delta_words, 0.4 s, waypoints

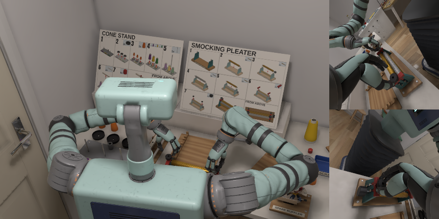R 95 1079 974, 0 100 0, -81 0 -59, 19, tips 11 24 104, 20 55 105, 5 56 105. L -81 1049 1051, 0 100 0, -91 0 40, 39, tips 13 -14 104, 20 -65 105, 6 -65 105. Base. Camera 1998, -6 63 78, 100 9 0

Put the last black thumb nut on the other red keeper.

R down 3 tipaway 0 close 15t501512496i499493498m500494498 L right 0 open 1t500500500i500500500m500500500 B500500500
